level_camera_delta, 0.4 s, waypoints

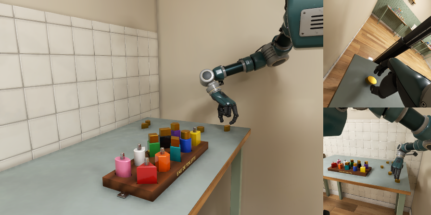R 297 268 1062, -1 100 0, 72 1 -70, 35, tips 15 22 124, 23 71 126, 6 72 125, -10 40 66, -21 39 60. Base. Camera 316, 0 18 98, 100 3 0

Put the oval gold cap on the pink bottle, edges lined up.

R500520499500500500496t500503500i500496500m500498500r500500500l500500500 B500500500
